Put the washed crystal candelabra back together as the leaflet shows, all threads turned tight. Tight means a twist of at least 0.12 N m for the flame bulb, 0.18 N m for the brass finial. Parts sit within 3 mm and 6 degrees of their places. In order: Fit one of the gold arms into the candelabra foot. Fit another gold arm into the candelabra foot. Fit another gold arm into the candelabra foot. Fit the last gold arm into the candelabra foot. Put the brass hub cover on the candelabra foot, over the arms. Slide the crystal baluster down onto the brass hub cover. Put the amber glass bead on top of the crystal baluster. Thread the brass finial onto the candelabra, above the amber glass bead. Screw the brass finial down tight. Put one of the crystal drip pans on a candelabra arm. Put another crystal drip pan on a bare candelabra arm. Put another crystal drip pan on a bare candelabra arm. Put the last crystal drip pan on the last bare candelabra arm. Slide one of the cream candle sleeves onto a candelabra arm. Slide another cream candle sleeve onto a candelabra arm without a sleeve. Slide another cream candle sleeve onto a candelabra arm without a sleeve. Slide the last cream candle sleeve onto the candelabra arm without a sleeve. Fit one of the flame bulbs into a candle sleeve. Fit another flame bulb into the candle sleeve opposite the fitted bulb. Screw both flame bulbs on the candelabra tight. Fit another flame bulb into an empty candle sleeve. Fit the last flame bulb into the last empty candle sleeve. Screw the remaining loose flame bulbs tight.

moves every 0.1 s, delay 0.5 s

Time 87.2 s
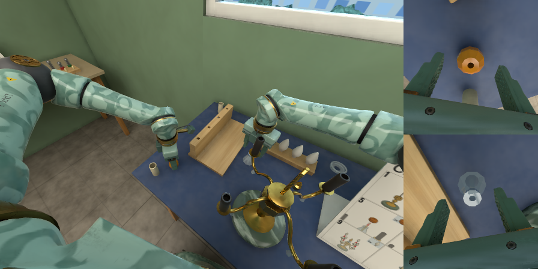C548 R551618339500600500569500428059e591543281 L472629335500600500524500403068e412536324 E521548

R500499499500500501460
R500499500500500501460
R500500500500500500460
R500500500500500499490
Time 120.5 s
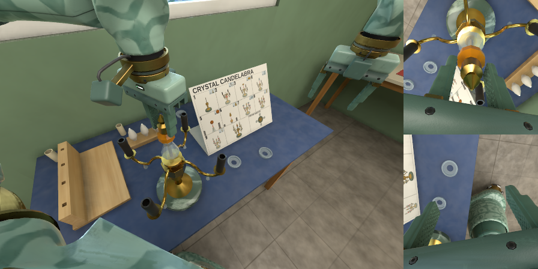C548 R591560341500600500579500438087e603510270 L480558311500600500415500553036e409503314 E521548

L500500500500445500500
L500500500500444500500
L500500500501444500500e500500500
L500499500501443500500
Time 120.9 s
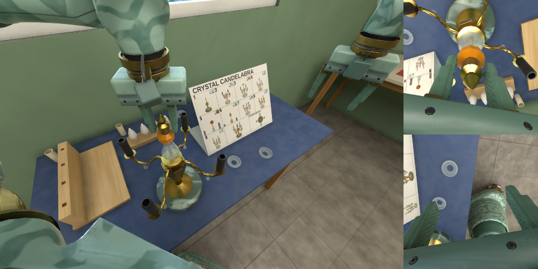C548 R591561341500600500579500438087e603510269 L480558311500600500401500486036e409503315 E521548

L500499499500444500500
L500500500500444500500
L500500500500444500500
L500500500500443500500e500500500
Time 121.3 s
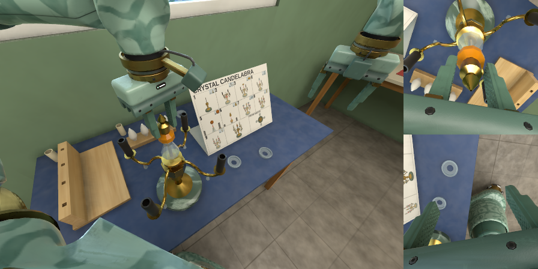C548 R591561341500600500579500438087e603510269 L480558311500600499442499419036e409504315 E521548

L500499499500444500500
L499499499501445500500
L499500499501444500500
L500500500500444500500
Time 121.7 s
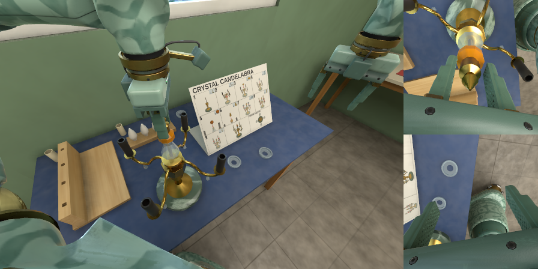C548 R591560341500600500579500438087e603510270 L480558311500600500519500402036e409505316 E521548

L500500500500444500500
L500500499500445500500
L499499499500444500500e499501500
L499499499500443500500
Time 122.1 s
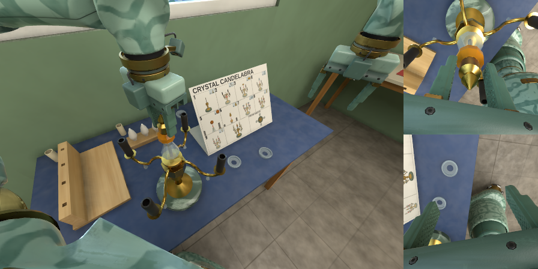C548 R591561341500600500579500438087e603510270 L480558311500600500584500446036e409506316 E521548

L500500499500444500500
L500500499500445500500
L500500499500445500500
L500499499500449500500e500501501
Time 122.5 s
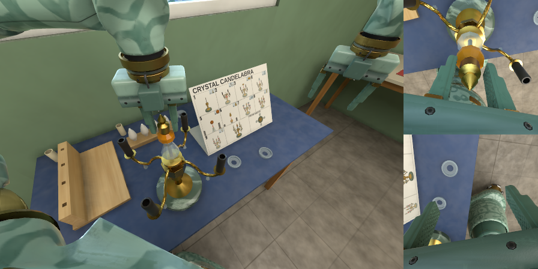C548 R591561341500600500579500438087e603510270 L480558311500600500597500524036e409508317 E521548

L499500499500466500500
L500499499500487500500
L500500499
hold
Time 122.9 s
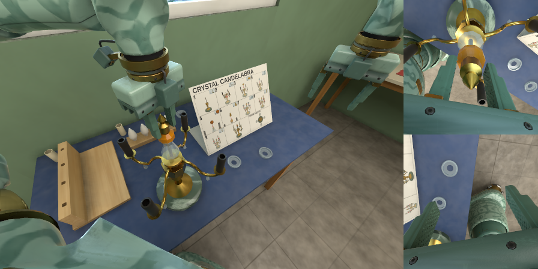C548 R591560341500600500579500438087e603510269 L480558311500600500548500588036e409509317 E521548

L500500500500501500464
hold
hold
hold
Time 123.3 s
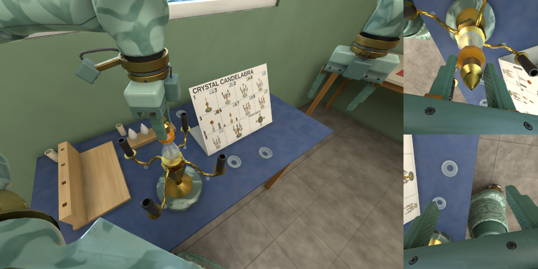C548 R591561341500600500579500438087e603511270 L480558311500600500501500600036e409509318 E521548

hold
hold
hold
hold
